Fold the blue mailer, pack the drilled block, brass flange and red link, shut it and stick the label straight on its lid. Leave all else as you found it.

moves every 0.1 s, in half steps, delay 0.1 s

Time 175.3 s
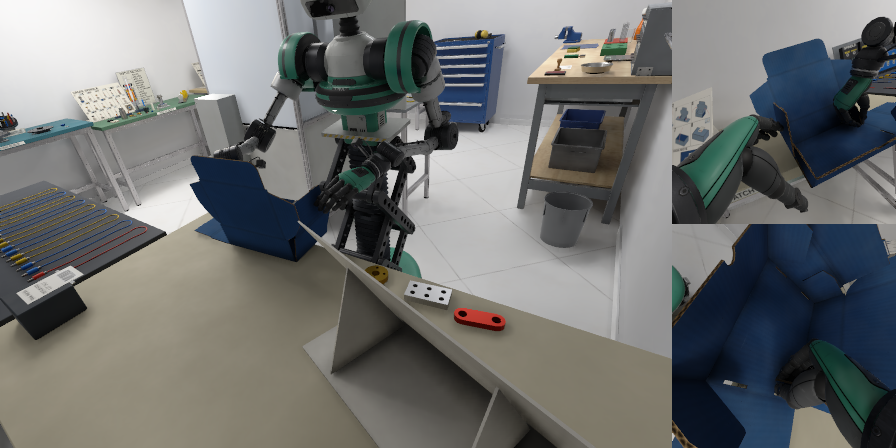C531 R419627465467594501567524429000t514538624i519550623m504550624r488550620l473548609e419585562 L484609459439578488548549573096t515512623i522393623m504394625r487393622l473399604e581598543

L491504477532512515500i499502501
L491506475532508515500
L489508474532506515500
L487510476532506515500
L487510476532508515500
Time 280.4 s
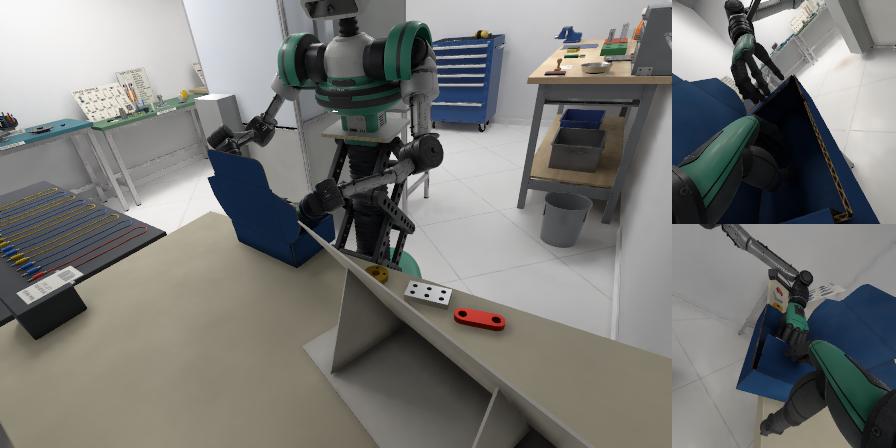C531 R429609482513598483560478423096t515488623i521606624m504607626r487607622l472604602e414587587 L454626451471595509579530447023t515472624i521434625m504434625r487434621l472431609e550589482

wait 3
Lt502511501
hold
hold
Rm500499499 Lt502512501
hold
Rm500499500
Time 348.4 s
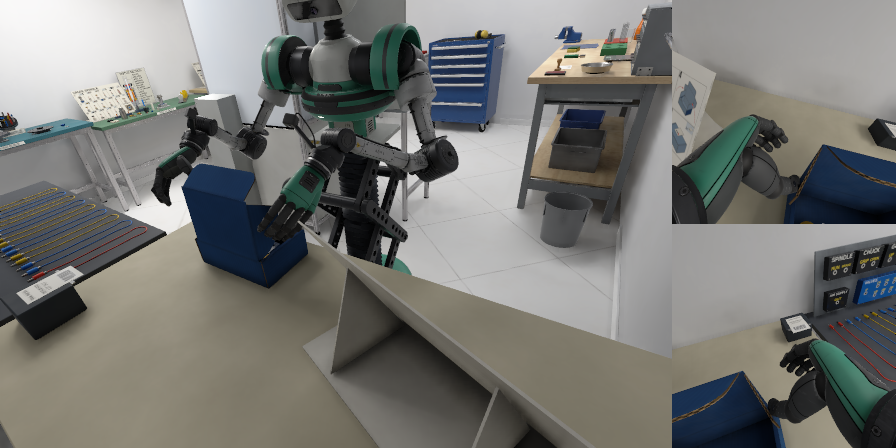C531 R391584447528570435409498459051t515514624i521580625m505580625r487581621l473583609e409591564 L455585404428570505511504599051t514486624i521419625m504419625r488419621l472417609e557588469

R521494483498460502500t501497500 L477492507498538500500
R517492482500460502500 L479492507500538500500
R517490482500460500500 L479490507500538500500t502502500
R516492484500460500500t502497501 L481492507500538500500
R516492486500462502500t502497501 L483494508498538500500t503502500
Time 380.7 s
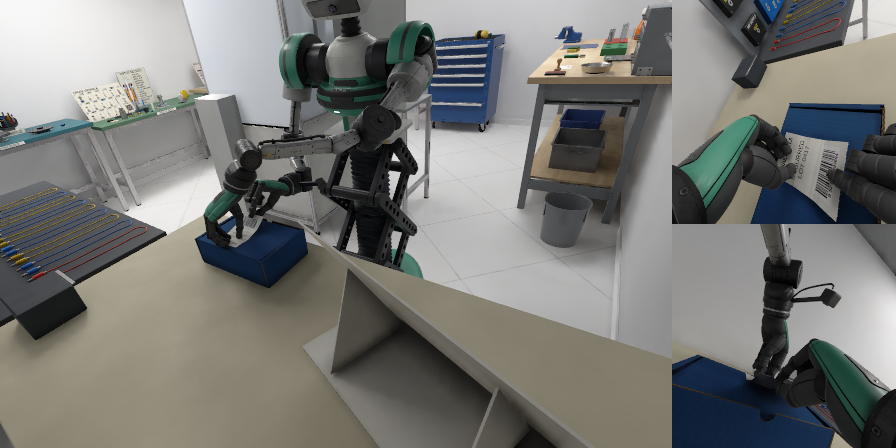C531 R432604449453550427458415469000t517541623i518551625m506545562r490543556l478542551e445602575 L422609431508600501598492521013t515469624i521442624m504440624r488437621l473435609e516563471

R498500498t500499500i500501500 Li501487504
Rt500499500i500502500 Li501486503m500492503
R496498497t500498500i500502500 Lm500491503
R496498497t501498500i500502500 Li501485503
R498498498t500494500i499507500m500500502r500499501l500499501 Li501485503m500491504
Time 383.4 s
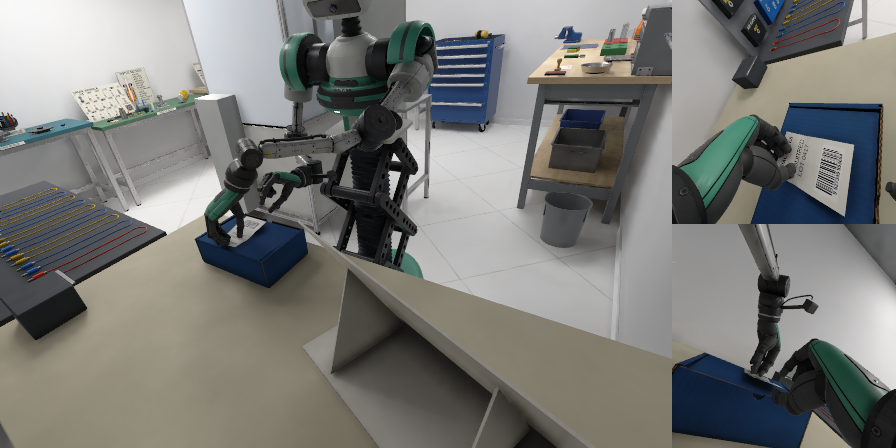C531 R440603460453550427458415469010t515529624i515565625m507543574r490540566l478539559e447603585 L422608431508600501598492520016t515469624i521438626m504437626r488437621l473435609e516564471

R493506493
Lm500494503
hold
hold
R472486496504496503500 Li501481502
R450472497509492505500
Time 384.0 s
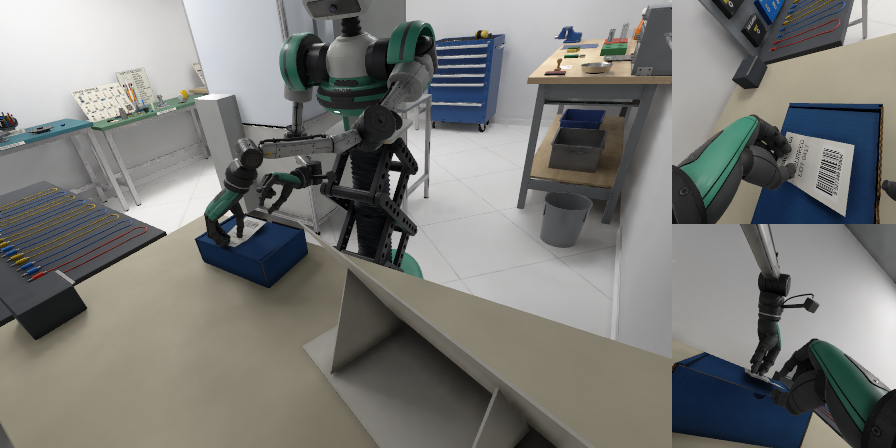C531 R439604460453550427458415468010t515529624i515565625m507543574r490540566l478539559e447603585 L422608431507600501598493520016t515469624i521438626m504437626r488437621l473435609e516564471

R430476498513488506500e441482520
R421490499515486506500e431476521
R415496500517486506500
R419498499515486506500
R448516499509490505500
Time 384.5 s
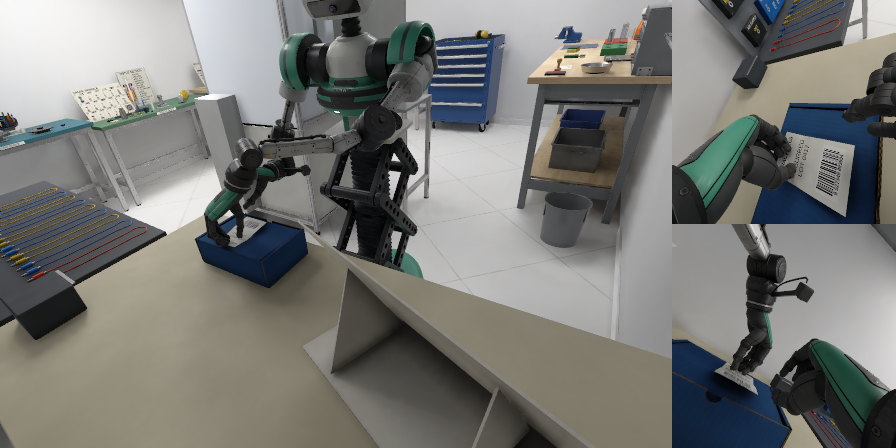C531 R421599461457556429468417454010t515529624i515565625m507543574r490540566l478539559e433598589 L422608431507600501598493520016t515469624i521437625m504438626r488437621l473435609e516564471

R478536497 Li501483502
R496542497 L502530502
R499534496 L502524502i501483503
R498530498 L502520502
R498528498 L500516502i501486502
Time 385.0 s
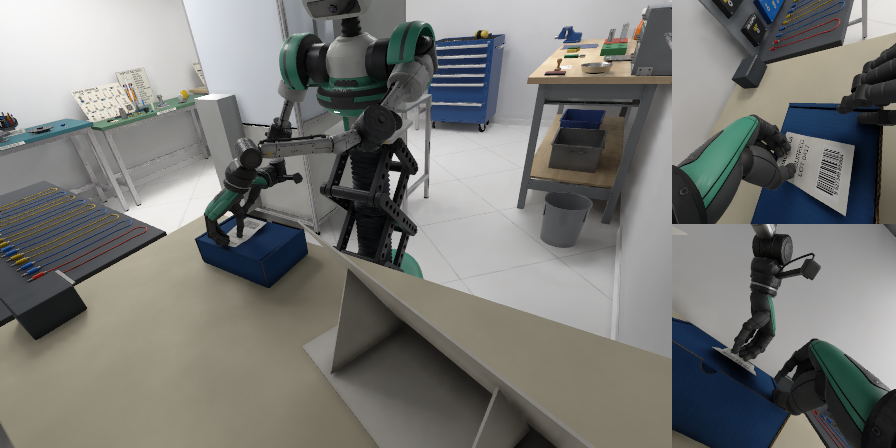C531 R417606461458557429471418451009t515530624i515565625m507543574r490540566l478539559e430597591 L422608431508600501598492521018t515469624i521434626m504437626r488437621l473435609e516564471

L500516502i501488502m500495502
R496518497t500493501 Li501490501m500496501
Rt500489502 Li501493501m500497500
Rt500487502 Li501494501m500498500
Rt500485503 L500518502i501496501m500499500
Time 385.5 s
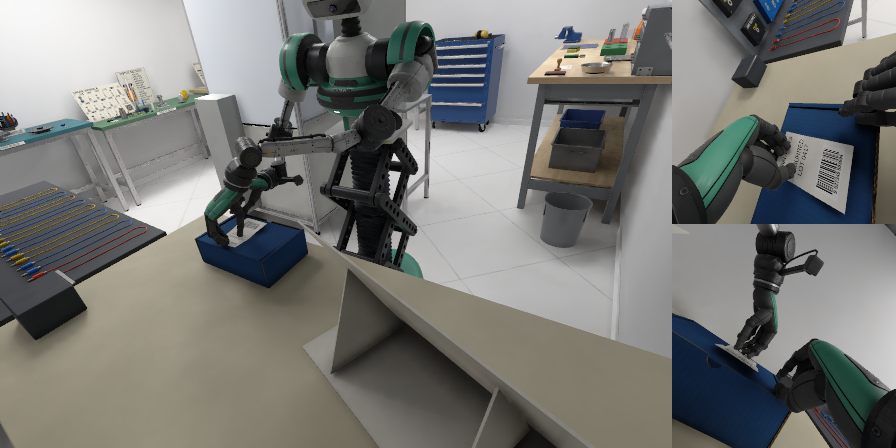C531 R417607461459557429471418451001t515538622i515565625m507543574r490540566l478539559e431597592 L422608431509600501597491521021t515469624i521431627m504434627r488437621l473435609e516563471

R495518495t500483503 L503516506i501497501m500501500
R495524495t500482503 L508516513i501498501
Rt500481503 L515516524i501500500m500503499
Rt500479503 L522516533i500502500
Rt500477503 L525516538i500504499m500502499
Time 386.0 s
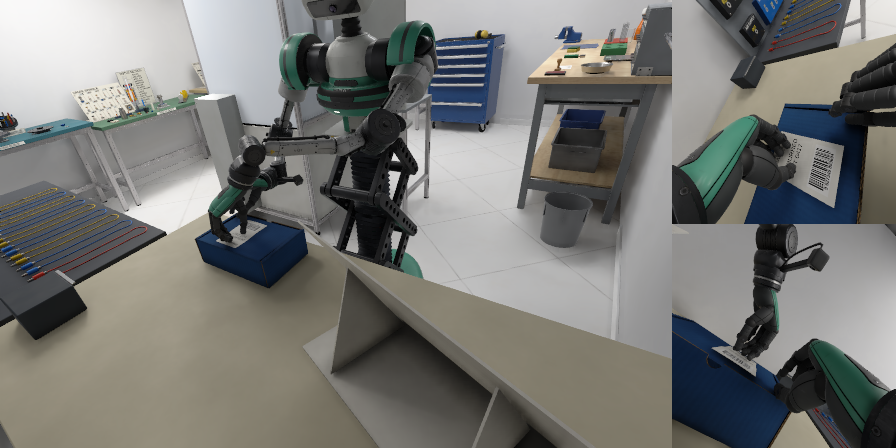C531 R417607461459557429471418451002t515537623i515565625m507543574r490540566l478539559e431597592 L424608435508600501597492521020t515469624i522430627m504436626r488437621l473435609e519566471

Rt500476503 L527514538i500505499
Rt500475503 L527516538i500506498
Rt500473503 L525514538i500505499
Rt500472502 L525510538i500504499
Rt500471502 L523508536
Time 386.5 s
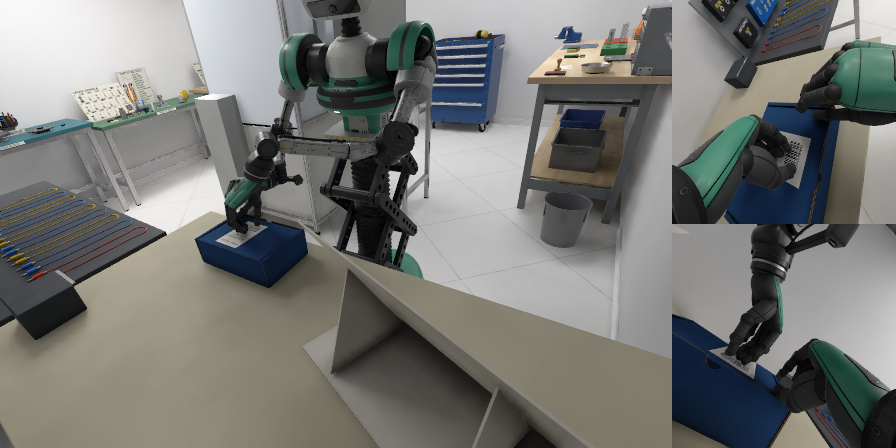C531 R417607461459557429471418451004t515535623i515565625m507543574r490540566l478539559e431597592 L431609445509600501597491521016t515469624i521437625m504438625r488437621l473435610e528575472

R496526497t500470502 L513508522
hold
hold
Rt500470501 Li500499500
Li500499501
L500508498
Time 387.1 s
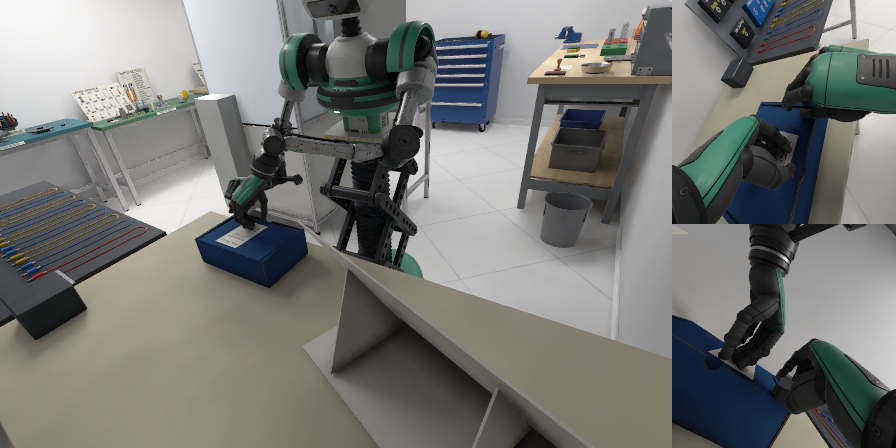C531 R417607461459557429471418451006t515534623i515565625m507543574r490540566l478539559e431597591 L434609449509600502597491521015t515469624i521439625m504438625r488437621l473435609e532578472

L502512498i500498501
L502516500
Rt501471501 L504518499
L516518490
Rt501472502 L527518481i500498501
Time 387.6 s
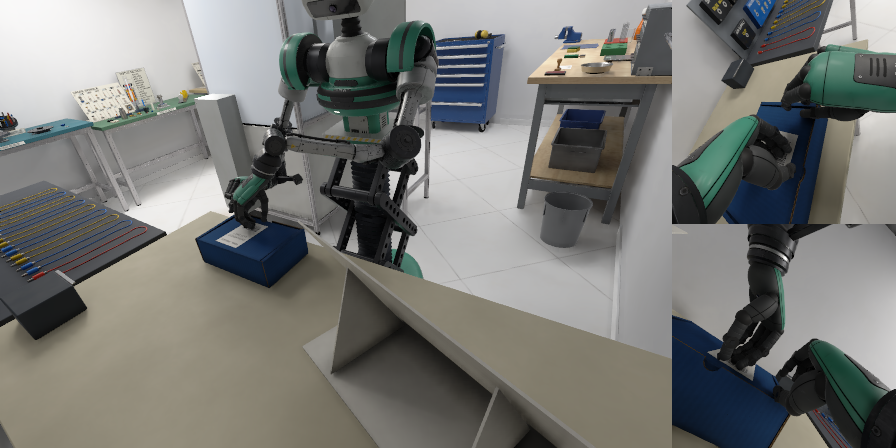C531 R417607461459557429471418451006t516533622i515565625m507543574r490540566l478539559e431597591 L434609449508600502598492520015t515469624i521438625m504438625r488437621l473435609e532578472

L534518474
Rt499471502 L532518472
Rt499472502 L513516463
L490516456
Rt499473501 L476514452i500496500
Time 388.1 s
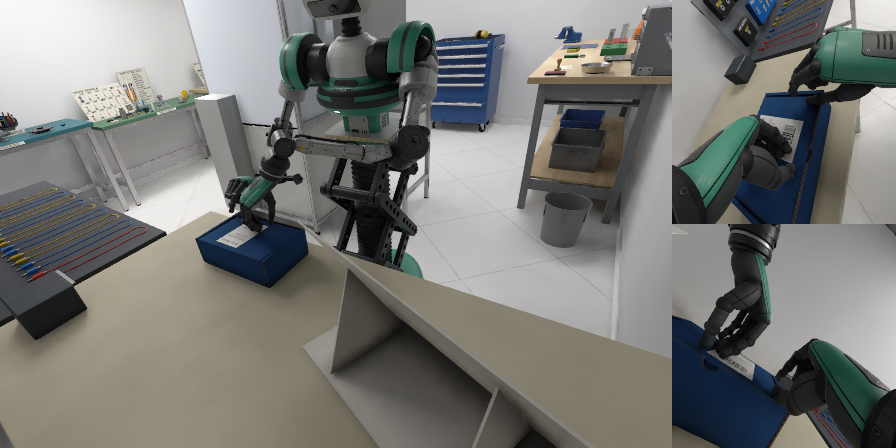C531 R417607461459557429471418451007t517532623i515565625m507543574r490540566l478539559e431597591 L439609444508600502598491520014t515469624i521441625m504439625r488437621l473435609e537579471

Rt499474501 L474512454i500494501
L482510469i500492502
Rt498474502 L492510485i500491502m500496502
Li500491502m500495502
Rt498474502 Li500491502
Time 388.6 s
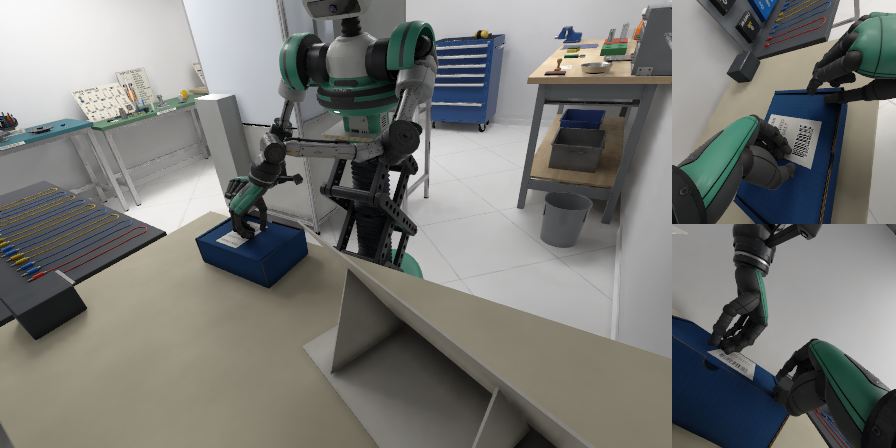C531 R417607461459557429471418451006t516533623i515565625m507543574r490540566l478539559e431597591 L436609437509600502597490520013t515469624i521441624m504440624r488437621l473435609e531574470

Rt499475502 Li500491502m499495502
Rt499475502 Li500491503
L497514494m499495503
Rt499476502 L493514489
L490516483i500491502
L489516478m500495502
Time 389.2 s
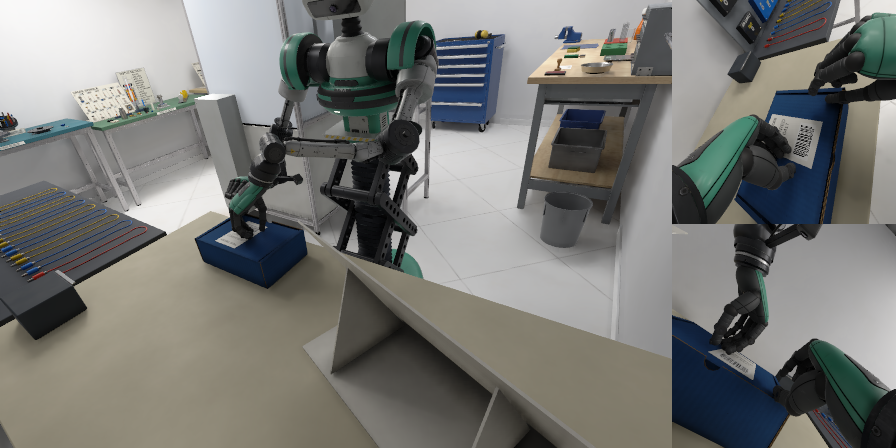C531 R417607461459557429471418451006t516533622i515565625m507543574r490540566l478539559e431597591 L435609437509600502598491520014t515468624i521439625m504439625r488437621l473435609e530574470

Rt499477502 L489516476500500498500
L488516472i501491502
L482516467
Rt499477503 L479516465m500494502
L478516467i500491502
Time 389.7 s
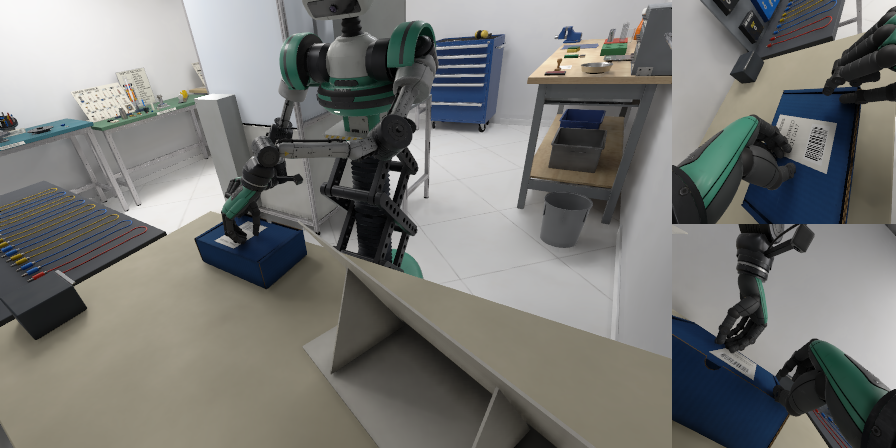C531 R417607461459557429471418451006t516534622i515565625m507543574r490540566l478539559e431597591 L432608431509600502598491520015t515468624i521438625m504438625r488437621l473435609e526570469

Rt499478503 L474516484
L467516504
L461516517
Rt500477502 L464516523
L486518530
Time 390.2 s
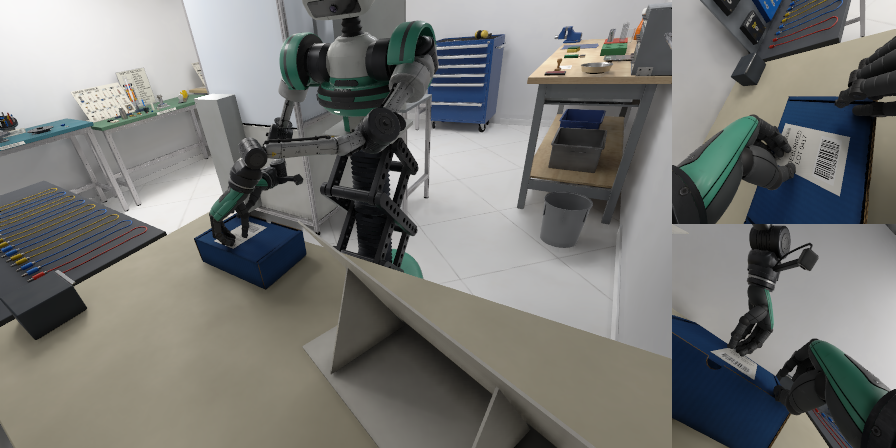C531 R417607461459557429471418451005t515534623i515565625m507543574r490540566l478539559e431597591 L425608431509600502598491520016t515468624i521438625m504437625r488437621l473435609e518565471

L509518538i501491502
Rt501476502 L525520540m500497501
L529522542i501496501m500499501
L529524542i501500500m500501500
L530526543i501503500m500504499e538528501
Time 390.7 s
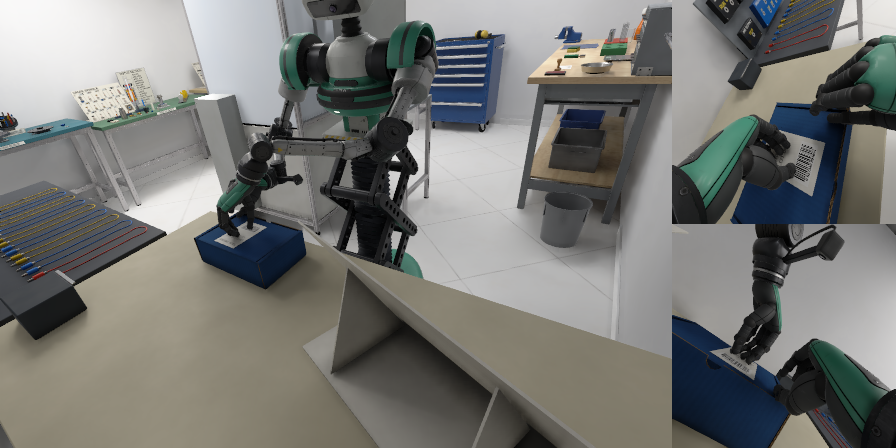C531 R417607461459557429471418451004t515535622i515565625m507543574r490540566l478539559e431597592 L428608441507600501598493521022t515469624i521429627m504433627r488437621l473435609e524572472

L530526543i501505499m500504498
L529526538i501506499
Rt501476503 L519524525503502492500i500506499
Li500504500
Li500503500
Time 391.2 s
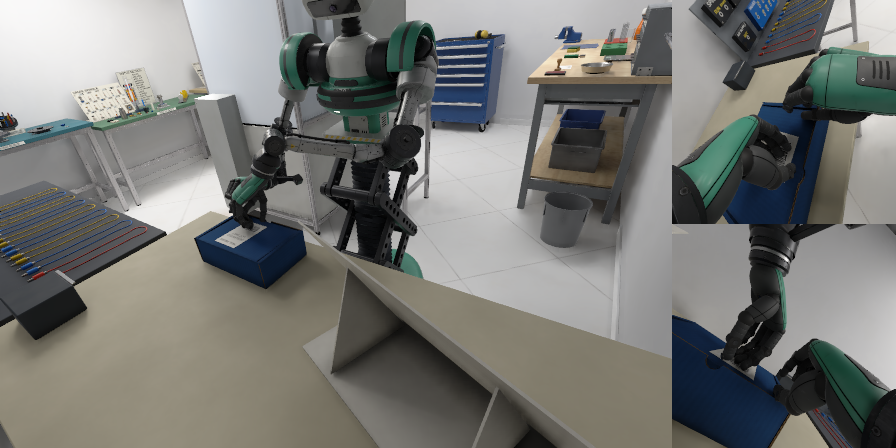C531 R417607461459557429471418451005t516534622i515565625m507543574r490540566l478539559e431597592 L433609450507600501598493520017t515469624i521436626m504437625r488437621l473435609e532578472

Li500503500
L504520499
hold
hold
R497514495500502500500t501474502i500503500 L503508496t500503500i500498500m500498500r500497500l500498500
